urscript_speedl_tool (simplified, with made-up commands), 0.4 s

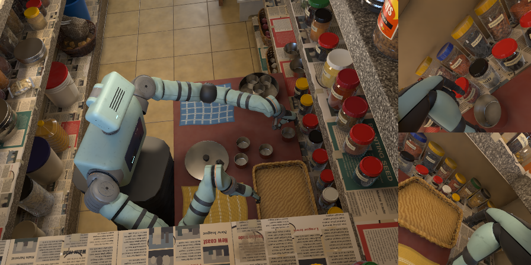R 35 1228 463, 0 100 0, 98 0 -22, 81, tips 13 -10 103, 18 89 104, 3 90 105. L 262 1374 854, 0 100 0, -97 0 -24, 47, tips 13 2 104, 12 -80 105, 5 -37 62. Base. Camera 2270, -9 85 52, 99 11 0

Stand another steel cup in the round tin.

right: speedl(in_tool([0.000, 0.000, 0.000, 0.00, 0.00, 0.00]), a=5)
right: rq_move(0)
right: set_thumb([0.000, 0.000, 0.000])
right: set_index([0.000, 0.000, 0.000])
right: set_middle([0.000, 0.000, 0.000])
left: speedl(in_tool([0.028, -0.004, 0.035, 0.00, 0.00, 0.05]), a=5)
left: rq_move(105)
left: set_thumb([0.000, 0.000, 0.000])
left: set_index([0.000, 0.000, 0.000])
left: set_middle([0.000, 0.000, 0.000])
set_base([0.000, 0.000, 0.000])
